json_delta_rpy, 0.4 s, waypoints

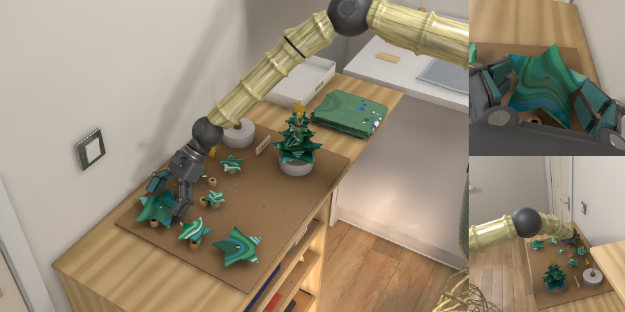R 896 252 50, 21 67 -71, 95 -30 0, 106. Camera 98 1034 1151, 44 -62 -65, -83 -56 -3

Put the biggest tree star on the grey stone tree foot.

{"arm": {"position": {"x": 0.2, "y": -0.2, "z": 0.1}, "grip": 0.74}}
